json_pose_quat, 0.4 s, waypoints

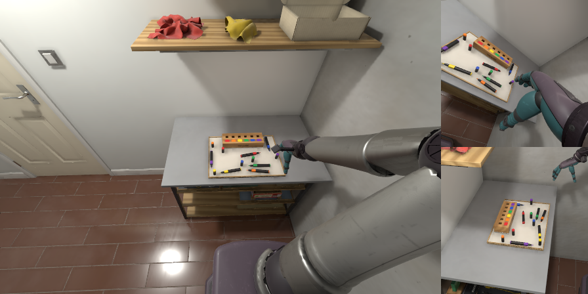R 482 -100 261, 0 0 -100, 100 0 0, 96, tips 15 -12 123, 21 106 124, 4 106 125, -13 107 122, -28 104 102. Base. Camera 19 155 868, 65 2 -76, 3 -100 0
{"arm": {"position": [0.482, -0.100, 0.261], "rotation": [0.000, -0.707, -0.707, 0.001], "gripper": 0.096, "thumb": [0.015, -0.012, 0.123], "index": [0.021, 0.106, 0.124], "middle": [0.004, 0.106, 0.125], "ring": [-0.013, 0.107, 0.122], "little": [-0.028, 0.104, 0.102]}, "base": [0.000, 0.000, 0.000]}

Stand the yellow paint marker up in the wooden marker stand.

{"arm": {"position": [0.480, -0.100, 0.262]}, "base": [0.009, 0.000, 0.004]}
